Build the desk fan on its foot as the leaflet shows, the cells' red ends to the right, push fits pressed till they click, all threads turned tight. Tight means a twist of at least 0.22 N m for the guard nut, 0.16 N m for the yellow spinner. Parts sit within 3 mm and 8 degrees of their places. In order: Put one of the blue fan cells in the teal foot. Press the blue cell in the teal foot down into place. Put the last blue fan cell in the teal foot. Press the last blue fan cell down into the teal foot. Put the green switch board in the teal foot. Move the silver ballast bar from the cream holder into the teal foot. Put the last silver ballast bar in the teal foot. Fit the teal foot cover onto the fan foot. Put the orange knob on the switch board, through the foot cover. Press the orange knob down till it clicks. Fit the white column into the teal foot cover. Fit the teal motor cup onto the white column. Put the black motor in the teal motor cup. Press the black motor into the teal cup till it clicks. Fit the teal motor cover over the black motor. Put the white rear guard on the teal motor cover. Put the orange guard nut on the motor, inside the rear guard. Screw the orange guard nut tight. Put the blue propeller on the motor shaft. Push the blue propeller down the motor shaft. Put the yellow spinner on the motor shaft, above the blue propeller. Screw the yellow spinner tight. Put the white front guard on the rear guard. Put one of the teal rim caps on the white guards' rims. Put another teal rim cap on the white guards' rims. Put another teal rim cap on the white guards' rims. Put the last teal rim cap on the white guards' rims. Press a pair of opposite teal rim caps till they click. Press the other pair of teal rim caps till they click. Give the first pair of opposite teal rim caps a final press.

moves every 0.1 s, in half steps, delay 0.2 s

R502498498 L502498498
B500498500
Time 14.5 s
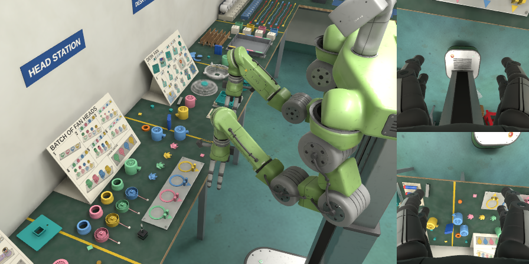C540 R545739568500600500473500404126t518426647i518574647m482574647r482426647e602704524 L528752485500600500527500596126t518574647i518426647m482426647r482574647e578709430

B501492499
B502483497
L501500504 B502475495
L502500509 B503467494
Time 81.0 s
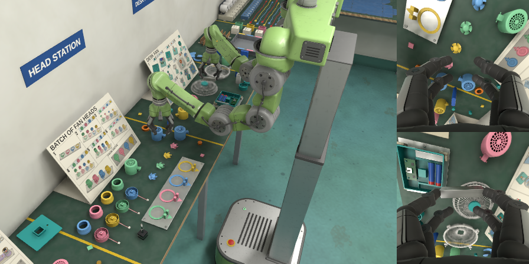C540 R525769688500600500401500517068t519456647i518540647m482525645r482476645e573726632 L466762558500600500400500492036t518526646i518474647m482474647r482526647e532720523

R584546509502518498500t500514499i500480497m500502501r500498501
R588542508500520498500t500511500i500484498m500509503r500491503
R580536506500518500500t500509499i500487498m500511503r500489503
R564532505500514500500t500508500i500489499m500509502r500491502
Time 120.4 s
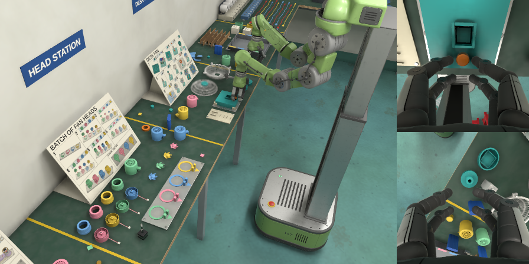C540 R591770731500600500403500477033t519475647i518525647m482525646r482475646e647733684 L565792669500600500537500593030t519522646i518476646m482481646r482519646e610723606

hold
hold
hold
Lt500495500i500504500m500505500r500495500
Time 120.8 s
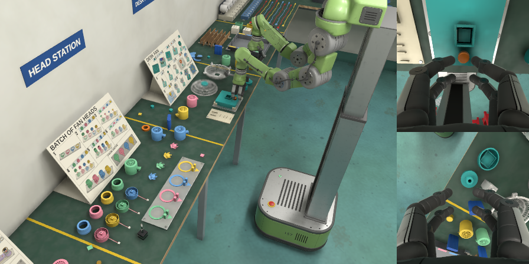C540 R591770731500600500403500477033t519475647i518525647m482525646r482475646e647733684 L565788669500600500537500593026t519521646i518479646m482479647r482521647e610722606

hold
Lt500495500i500505500m500505500r500494500
Lt500495500i500505500m500505500r500494500
Lt500496500i500505500m500505500r500494500
Lt500495500i500505500m500505500r500494500
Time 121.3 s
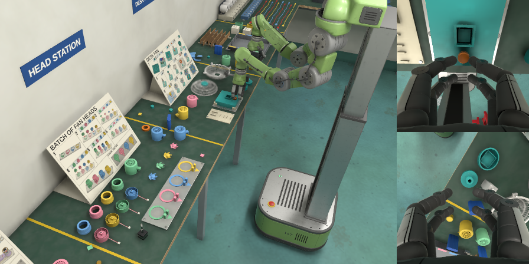C540 R591770731500600500403500477033t519475647i518525647m482525646r482475646e647733684 L565788669500600500537500593018t519516646i518483646m482484647r482516647e609722606

Lt500495500i500505500m500505500r500494500
Lt500495500i500505500m500505500r500494500
Lt500495500i500505500m500505500r500495500
Lt500495500i500505500m500505500
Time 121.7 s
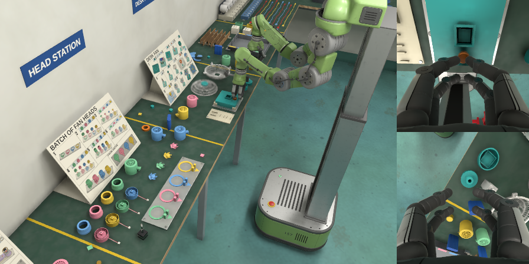C540 R591770731500600500403500477033t519475647i518525647m482525646r482475646e647733684 L565788669500600500537500593006t519510646i518488647m482489647r482509647e609722606

L502502498i500505500
L502506498t500495497i500509496m500510495r500490495
L500514498t500492496i500512494m500513494r500487494
L500520498t500496498i500506497m500507497r500493497
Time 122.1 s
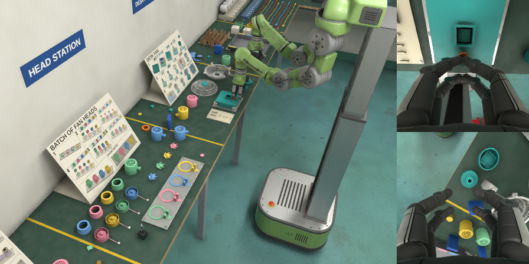C540 R591770731500600500403500477033t519475647i518525647m482525646r482475646e647733684 L565788669500600500537500593000t519506647i518492647m482493647r482506648e609722606

L503526496t500493497i500510496m500511495r500488495
L503536495t500485493i500522489m500523488r500477487
L502540492t500479488i500532481m500533479r500467478
hold
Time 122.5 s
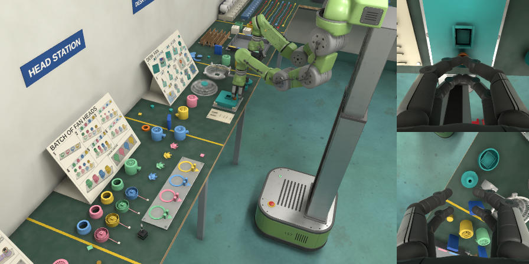C540 R591769731499600500403499477033t519475647i518525647m482525646r482475646e647733684 L564790669499600501537500593000t519504646i518493646m482494647r482506647e609722606

L502530490r500468479
L502518490
L502504490
L504490491
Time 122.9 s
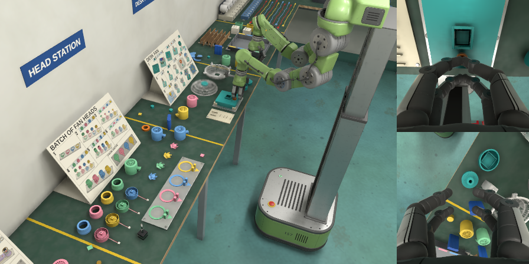C540 R592769731499600500403499477033t519475647i518525647m482525646r482475646e647733684 L564790670498600502537499593000t518503645i518493645m482495646r482505647e609722606

L504486493
L503486496
Lm500531480
hold
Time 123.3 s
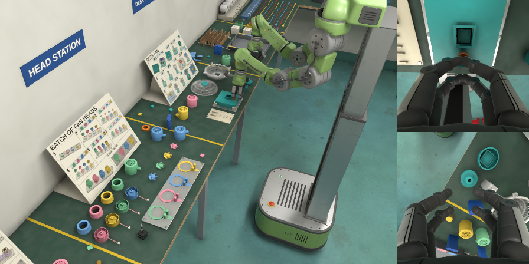C540 R591770732500600500403500477033t519475647i518525647m482525646r482475646e647733684 L564789669500600500537500593000t518504645i518494646m482495646r482505647e610722606

hold
R482504496500496500500 L496482491500496500500
R465510493500490500500 L489466482500488500500r500469479
R445518491500484500500 L474466456500472500500t500490493i500519489m500519488r500481487
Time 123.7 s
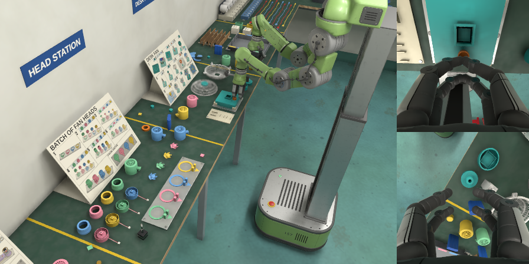C540 R591769731499600500403500477033t519475647i518525647m482525646r482475646e647733684 L565788669500600500537500593000t519504645i518494646m482495646r482505647e609722606

R431524488502478500500 L459474429500458500500t500510499i500496498m500495497r500504497
R429520488502478500500 L454484415500450500500t500523501i500479501m500478500r500522500
R437516487500480502500 L453492411500446500500t500523501i500476502m500476501r500524501
R461522492500488502500 L456494414500444500500t500516501m500481502r500519502
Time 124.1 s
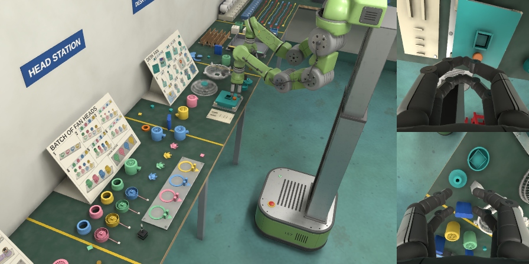C540 R579774730500600500406500465033t519475647i518525647m482525646r482475646e640731686 L559781660500600500518500598000t518506645i518495645m482494645r482506645e609722601

R487528495502494502500 L459496418498442500500t500505501i500492501
R500518498502498502500 L463494421498442500500m500498500r500502500
L466494424498442500500t500499500
L468494426498442500500
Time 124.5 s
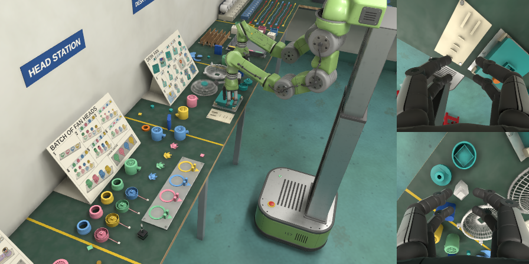C540 R570778728501600500410500457033t519475647i518525647m482525646r482475646e635729687 L550780644500600501481499598040t518528646i518473647m482473646r482527646e609724592

L470494427498444500500
L470492427500444500500t500499500i500501499m500501500r500499500
L473492429500444500500
L476490428498444502500i500501500
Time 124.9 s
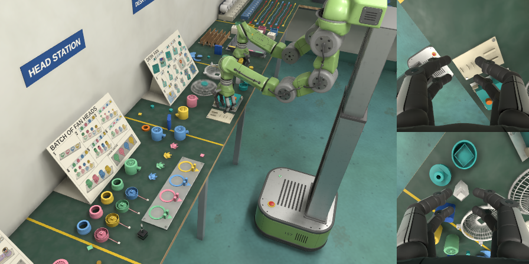C540 R570780729499600500410500456033t519475647i518525647m482525646r482475646e635730687 L541779625500600500436500577040t518528646i518472647m482472646r482528646e608725587

L478490426498442502500
L478490426500442500500
L478488426500442500500
L480488427498444500500
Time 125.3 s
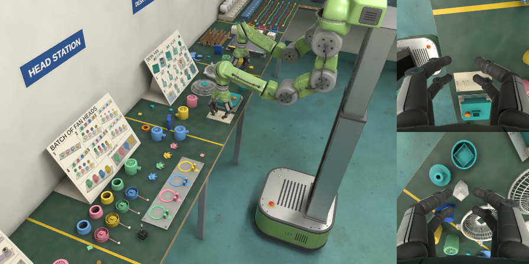C540 R570780729499600500410500456033t519475647i518525647m482525646r482475646e635730687 L535777609500600500409499542038t518527646i518473647m482473646r482527646e607725583

L482488425498444500500
L483488423500444500500
L484486419500442500500
L486484416498442500500
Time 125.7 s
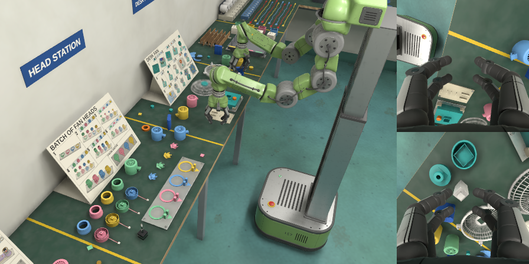C540 R570780728499600500410500456033t519475647i518525647m482525646r482475646e635730687 L530774593500600501400500500038t518527646i518473647m482473646r482527646e605725579

L489484412498444500500
L490484408500444500500
L489484404498446500500
L490488410498452500500
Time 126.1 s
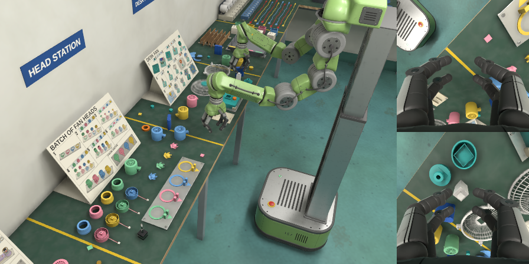C540 R570780728499600500410500456033t519475647i518525647m482525646r482475646e635730687 L527771574500600501410500457038t518527646i518473647m482473646r482527646e603725574

L490490420498460500500
L490492437498472500500
L491494455500480502500
L497498477
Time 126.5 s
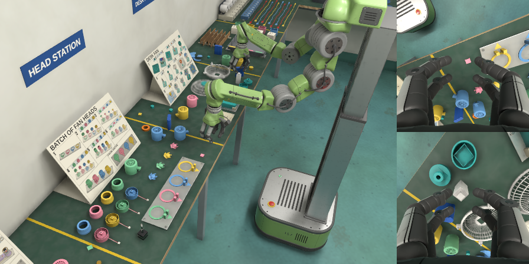C540 R570780728499600500410500456033t519475647i518525647m482525646r482475646e635730687 L524769555500600501432501427038t518527646i518473647m482473646r482527646e598723568

L501498494498498500500
hold
hold
hold
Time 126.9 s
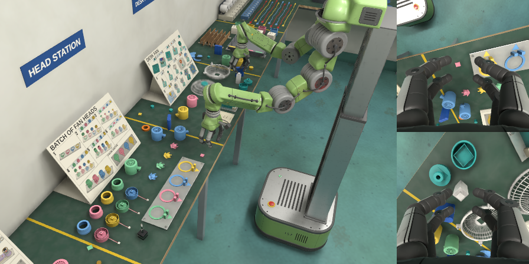C540 R570780728499600500410500456033t519475647i518525647m482525646r482475646e635730687 L522769548500600500439500421038t518527646i518473647m482473646r482527646e596722565

L502498500
L502498502
R504500501
L504498503
hold
